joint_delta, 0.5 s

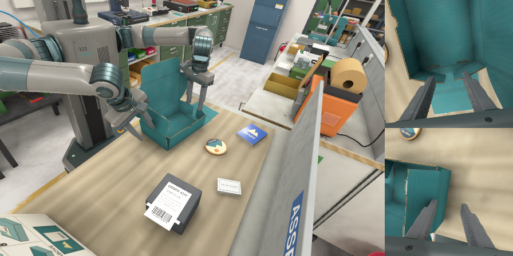R joints 112 38 -107 86 -54 70 43, 668 -154 96, 1 43 -90, -1 -90 -43, 50. L joints 103 26 -88 82 -80 98 -35, 671 133 89, 1 0 -100, -100 4 -1, 58. Torso joints 548. Base. Camera 1092 -506 584, -42 65 -64, 78 62 12

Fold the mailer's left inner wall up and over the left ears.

R515417481482479509558510 L490499496497499495496488 T499 B500500500
